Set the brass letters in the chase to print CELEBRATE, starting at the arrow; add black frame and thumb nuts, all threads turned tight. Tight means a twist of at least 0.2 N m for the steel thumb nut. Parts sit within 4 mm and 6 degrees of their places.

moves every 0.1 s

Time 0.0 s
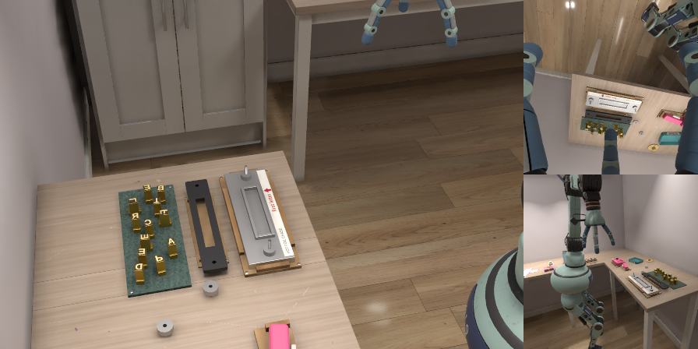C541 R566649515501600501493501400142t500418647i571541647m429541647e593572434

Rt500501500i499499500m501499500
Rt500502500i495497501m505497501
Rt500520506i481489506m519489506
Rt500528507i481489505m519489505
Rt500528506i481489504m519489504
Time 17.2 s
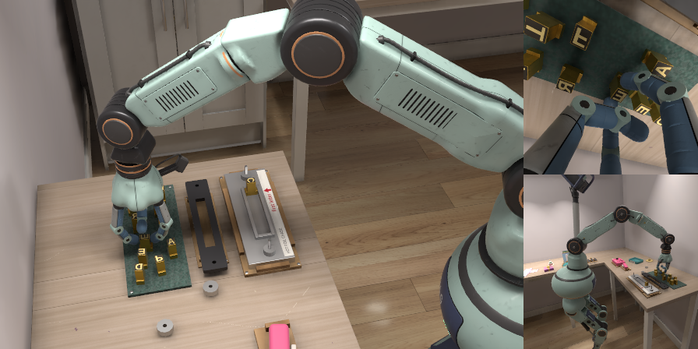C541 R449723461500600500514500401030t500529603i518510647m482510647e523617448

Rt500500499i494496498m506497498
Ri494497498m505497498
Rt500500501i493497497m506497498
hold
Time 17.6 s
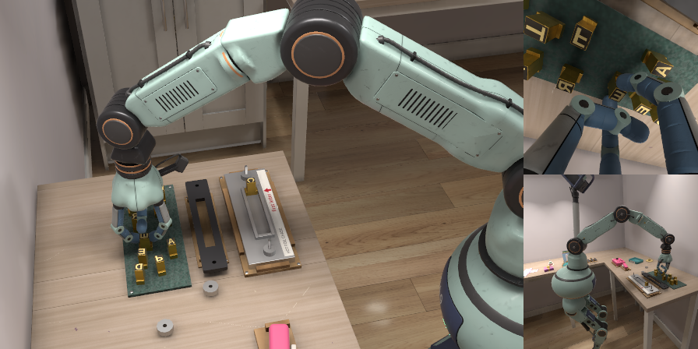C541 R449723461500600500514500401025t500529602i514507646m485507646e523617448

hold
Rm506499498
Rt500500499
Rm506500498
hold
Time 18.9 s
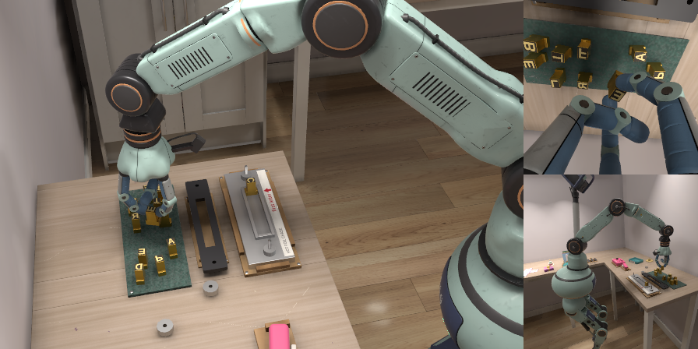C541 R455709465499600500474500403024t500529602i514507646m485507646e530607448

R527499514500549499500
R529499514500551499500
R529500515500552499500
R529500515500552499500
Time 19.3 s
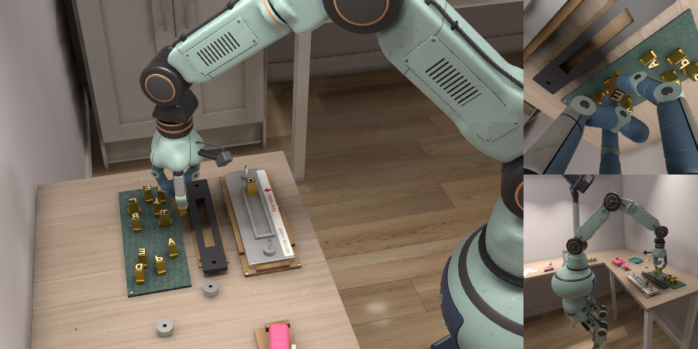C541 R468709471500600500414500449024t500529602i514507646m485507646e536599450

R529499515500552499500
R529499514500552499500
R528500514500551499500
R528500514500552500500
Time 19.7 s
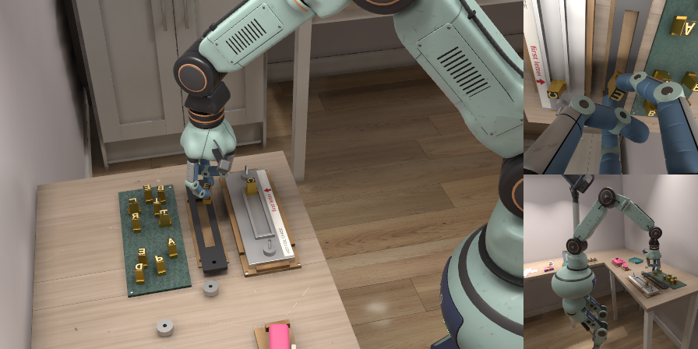C541 R481709477500600500403500526024t500529602i514507646m485507646e543593452

R529500515500553499500
R529499515500552499500
R528499514500551499500
R524500512500544499500
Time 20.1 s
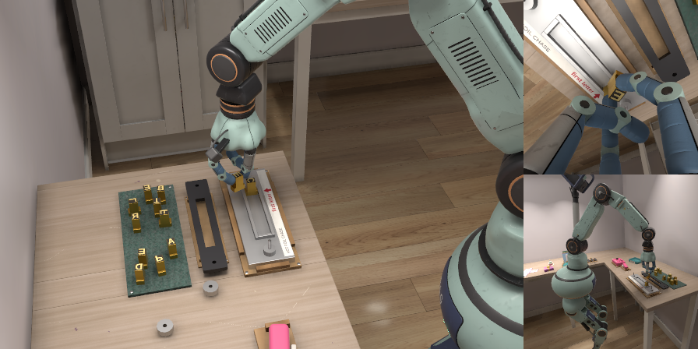C541 R493709484500600499450501586024t500529602i514507646m485507646e549589454

R520501510501536499500
R513505506500523500500
R506510503500511500500
R502515501
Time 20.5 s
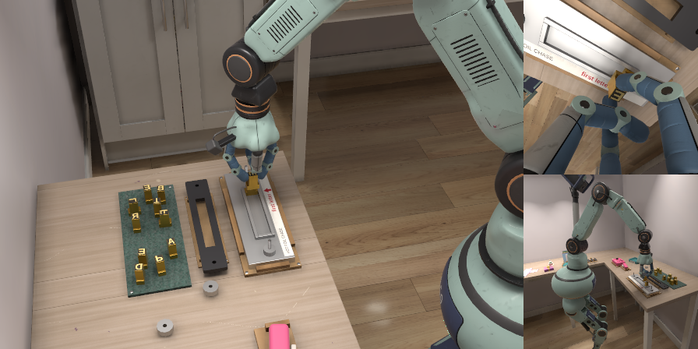C541 R498712486500600500477500597024t500528602i514507646m485507646e551588456

R500516500500501500500
R500510500
R500503500
hold
hold
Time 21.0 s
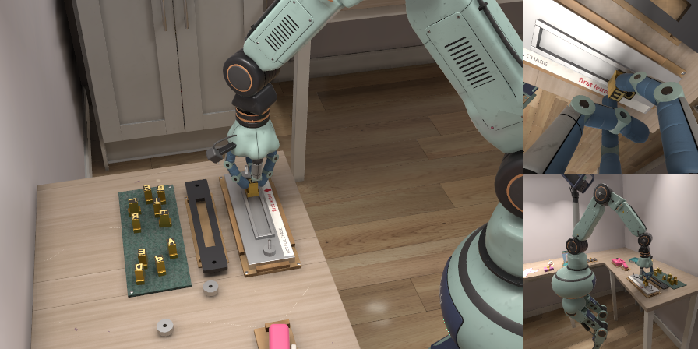C541 R498716486500600500478500598024t500529602i514507646m485507646e549590457

hold
R500500501502501499500
R499501501504502498500
R499503500
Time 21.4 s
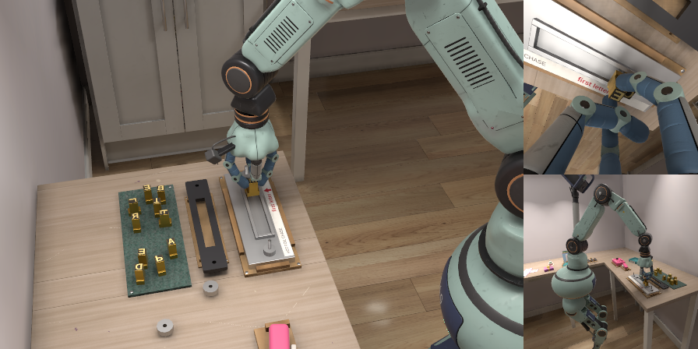C541 R498716487501600502479498598024t500529602i514507646m485507646e548590456

R500506501
R500506502
R500505503
R500503502
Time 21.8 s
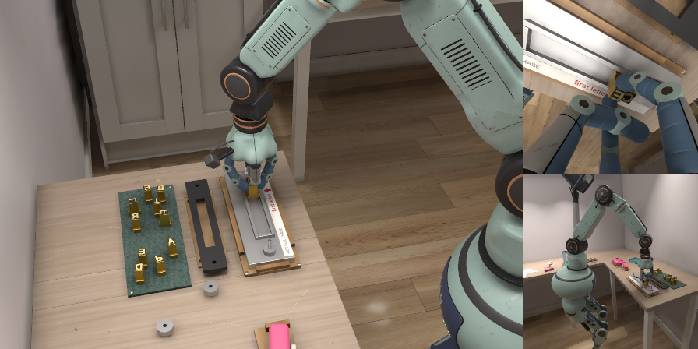C541 R497719487502600503479497598024t500529602i515507646m485507646e547592457

R500502501
hold
hold
hold
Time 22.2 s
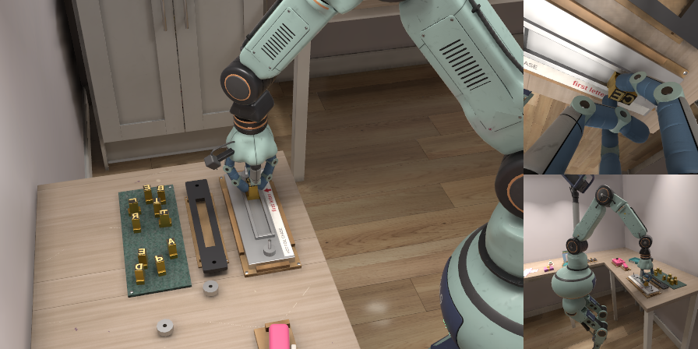C541 R497719488502600503479497598024t500529602i515507646m485507646e547592458

Ri503502500m497502500
Rt500500501
hold
Ri503502499m497502499
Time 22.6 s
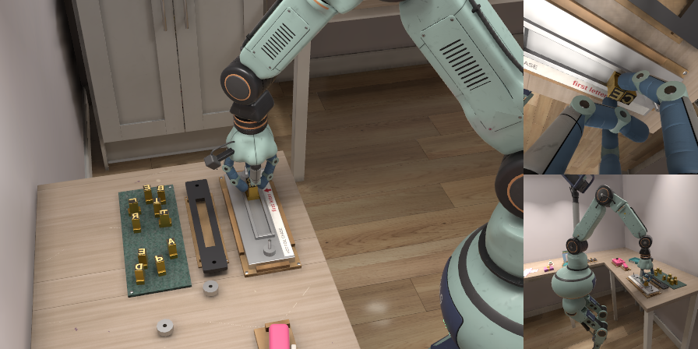C541 R497719488502600503479497598028t500529603i517508646m483509646e547592458

Rt500500499i504503500m497502500
Ri503503501
Rm499502501
Rt500500501i500501501
hold
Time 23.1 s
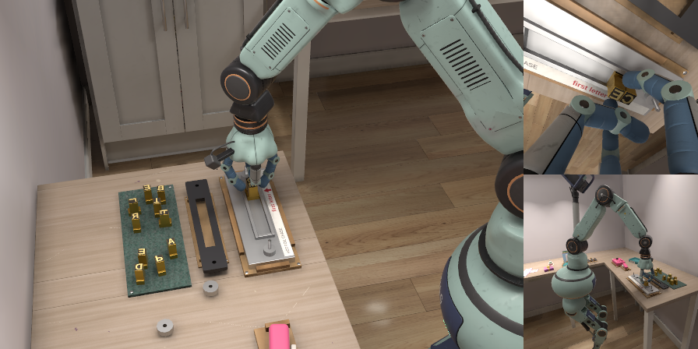C541 R497719488502600503479497598034t500529602i520511647m480511646e547592458

hold
R499490500
R497481500
R487483498
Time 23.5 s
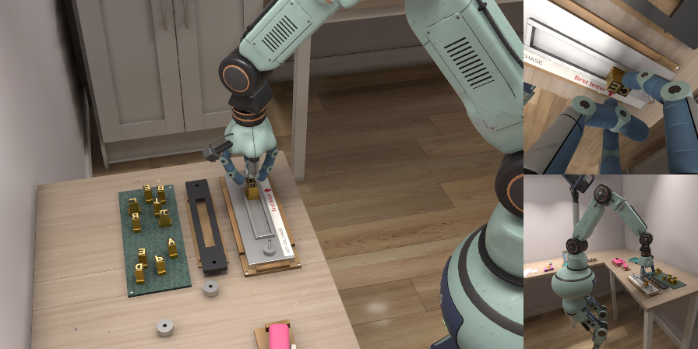C541 R496714488501600503480497598033t500529603i520511647m480511646e548590457

R472491497500499500500t500500499
R454498496499498500500
R440501494499497500500
R433501493499497500500
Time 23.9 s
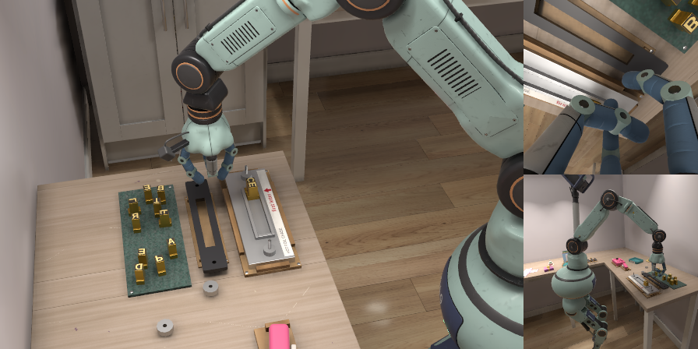C541 R475713485502600502476498597033t500529602i520511647m480511646e540598457

R431501492499497501500
R433501493498497502500
R440501494
R456501495499499501500
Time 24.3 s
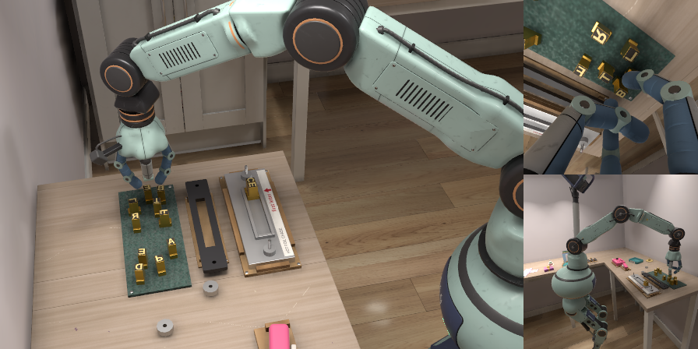C541 R447713482502600500473500596033t500529602i520511647m480511646e525618457

R472501497500498501500
R487501499
hold
hold
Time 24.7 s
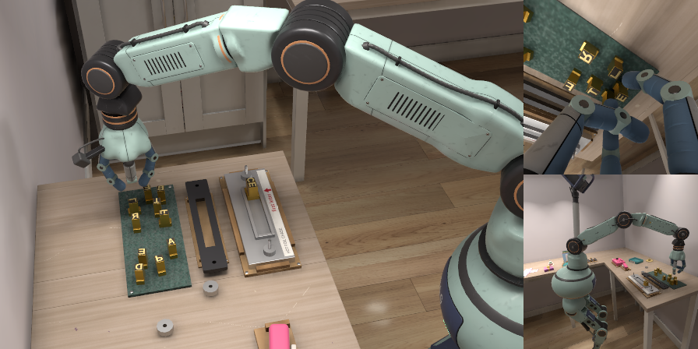C541 R442713481501600501472500596033t500529602i520511647m480511646e521626457

hold
hold
R499502498499501501500
R498504495499502501500
R498507496
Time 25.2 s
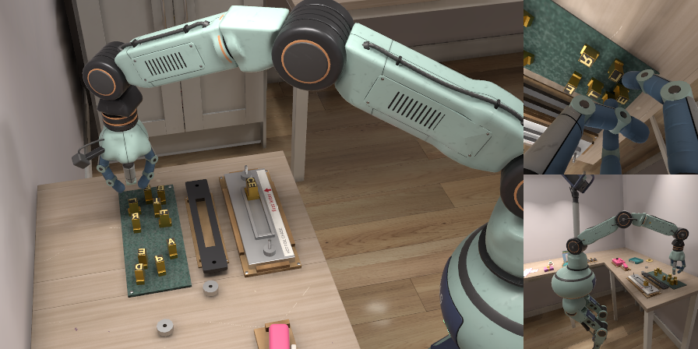C541 R442714480500600500473500596033t500529602i520511647m480511646e521625457

R499510498500501500500
R500514500
R500518500
R500516500
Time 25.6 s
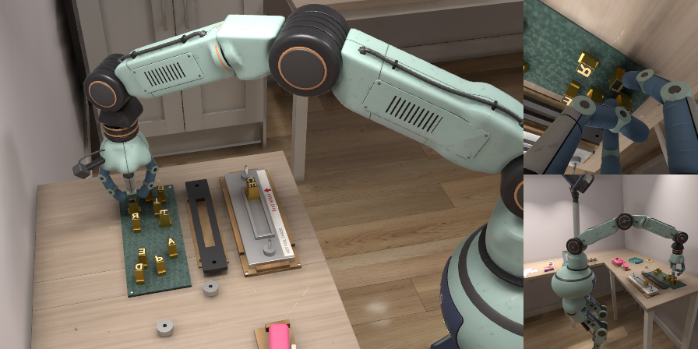C541 R441720480500600500474500597033t500529602i520511647m480511646e520628457

R500512500
R500506500
hold
hold
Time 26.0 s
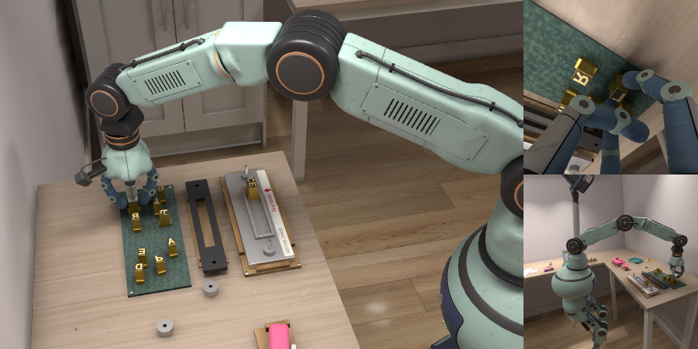C541 R441723480500600500474500597033t500529602i520511647m480511646e519630457

hold
Ri497498501m503498501
Ri495498499m504497499
Ri495497499m505497499
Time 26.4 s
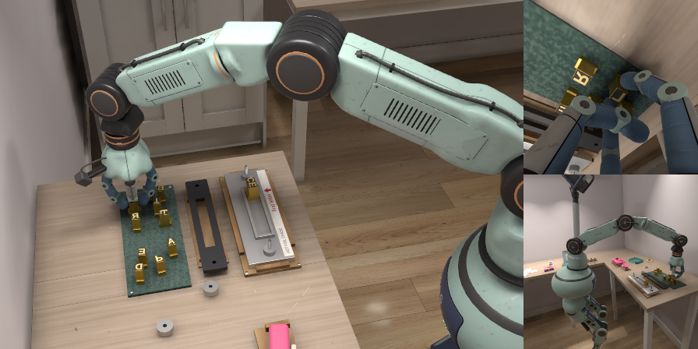C541 R441723480500600500474500597029t500529602i517510647m483510647e519630457

Ri494497498m506497498
Ri495497498m505497498
Ri494497498m505497499
hold
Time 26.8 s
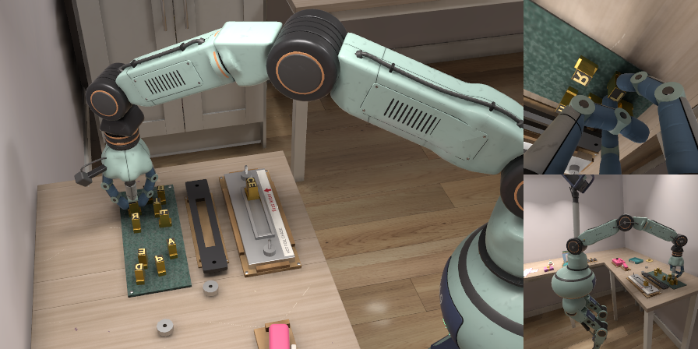C541 R441723480500600500474500597025t500529602i515507646m485507646e519630457

Rm505499498
Ri495499498m505500498
hold
hold
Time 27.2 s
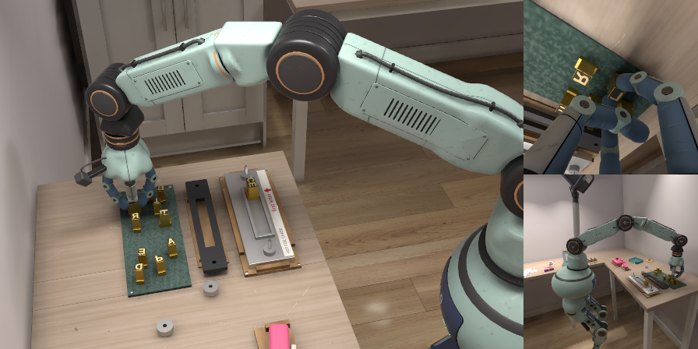C541 R441723480500600500474500597025t500529602i515507646m485507646e519630457

R500488500
R501475500
R505468501
R512469501
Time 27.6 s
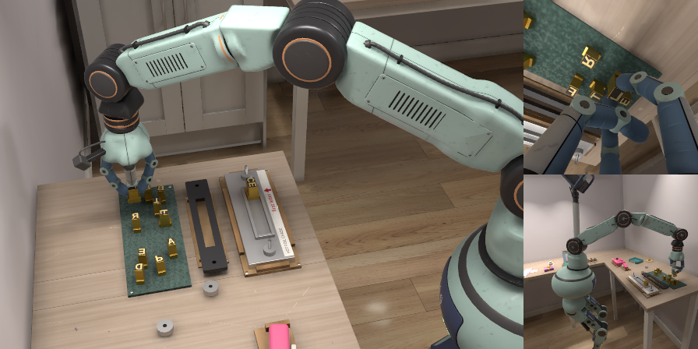C541 R443712480500600500474500597025t500529602i515507646m485507646e521624457

R529480501
R546492502500501500500
R559498503500502500500
R566499503
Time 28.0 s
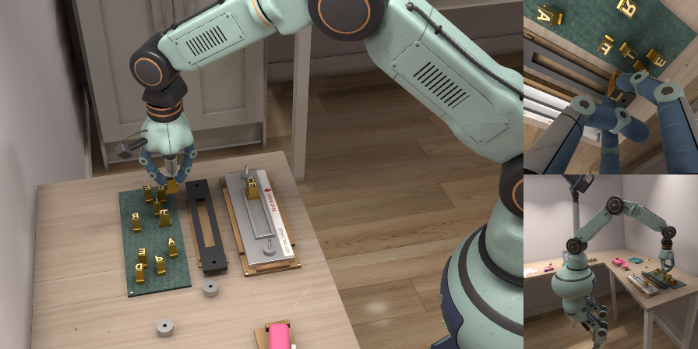C541 R460709481499600500475500597025t500529602i515507646m485507646e533605456

R569499503500501499500
R567499503500501499500
R561500503500501499500
R550501502
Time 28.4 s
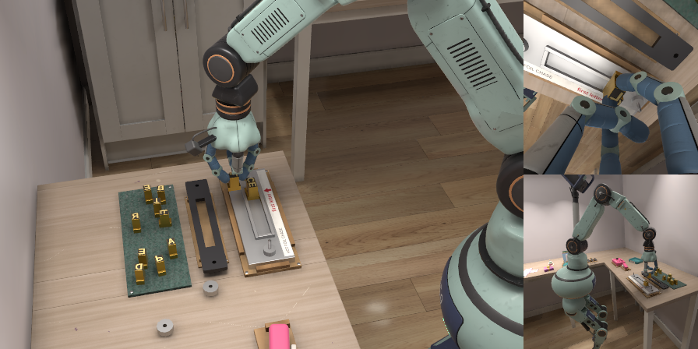C541 R492709483498600500477500597025t500529602i515507646m485507646e549589454

R532506502500501498500
R515511501
R506515500
R501516500
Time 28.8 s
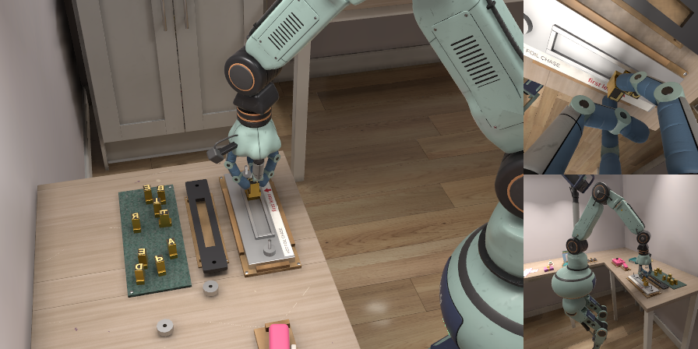C541 R499714483500600500477500597025t500529602i515507646m485507646e551588455

R500510500
R500503500
hold
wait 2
R499500502500501500500
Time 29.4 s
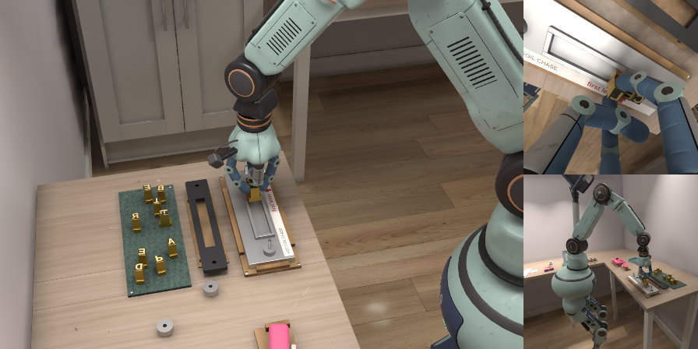C541 R498716483500600500478500597025t500529602i515507646m485507646e549589455

R499501503
R500504502499501500500
R500506501
R500506502
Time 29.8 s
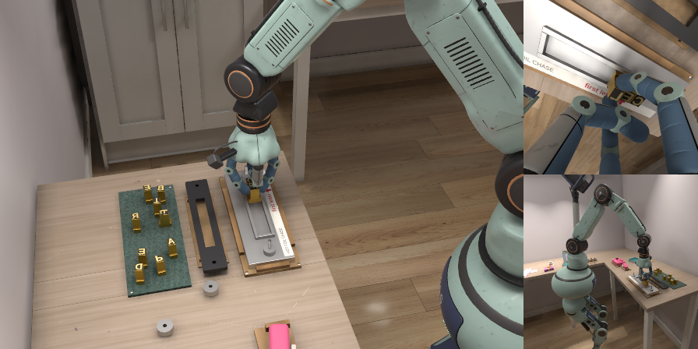C541 R498718484500600499479501598025t500529602i515507646m485507646e548590456

R499505502
R499503502
R500502501
hold
